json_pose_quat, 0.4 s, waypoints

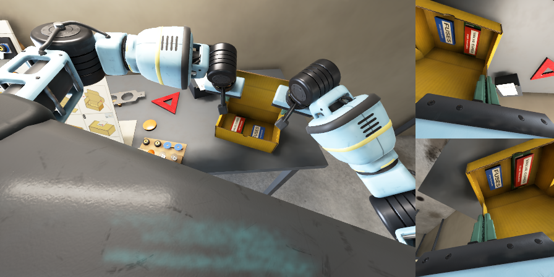R 564 -78 168, 46 -1 -89, 6 100 2, 2. L 563 127 165, 46 1 -89, -5 100 -1, 2. Base. Head 21 56. Camera 112 25 585, 52 20 -83, 35 -94 0
{"right": {"position": [0.564, -0.078, 0.168], "rotation": [0.237, 0.030, 0.971, 0.003], "gripper": 0.002}, "left": {"position": [0.563, 0.127, 0.165], "rotation": [0.240, -0.027, 0.971, 0.001], "gripper": 0.002}, "base": [0.000, 0.000, 0.000], "head": [0.361, 0.979]}

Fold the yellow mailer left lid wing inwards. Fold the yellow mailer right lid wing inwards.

{"right": {"position": [0.536, -0.081, 0.129], "rotation": [0.417, 0.013, 0.909, 0.003], "gripper": 0.004}, "left": {"position": [0.534, 0.129, 0.129], "rotation": [0.418, -0.012, 0.908, -0.003], "gripper": 0.003}}
